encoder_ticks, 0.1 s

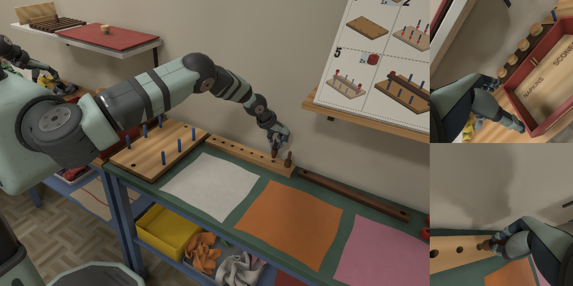R joints 110 23 13 59 33 -9 4, 649 -433 98, 0 0 -100, 71 -71 0, 4, tips 11 28 104, 20 43 106, 5 45 104, -8 36 48. L joints 147 9 -67 131 -57 1 -45, 361 422 208, 0 0 -100, -100 0 0, 81, tips 13 10 103, 18 -89 104, 3 -89 105, -11 -90 102. Torso joints 721. Base. Camera -165 -699 694, 69 44 -58, 55 -84 2
3296,2308,2197,2725,2419,1948,2098,4,11,28,104,20,43,106,5,45,104,-8,36,48,3722,2151,1291,3535,1397,2060,1533,81,13,10,103,18,-89,104,3,-89,105,-11,-90,102,721,0,0,2048

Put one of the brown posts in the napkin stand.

3340,2298,2202,2780,2430,1960,2097,0,15,41,100,19,37,104,5,41,103,-8,35,48,3722,2152,1291,3534,1397,2060,1534,81,13,10,103,18,-89,104,3,-89,105,-11,-90,102,721,0,0,2048
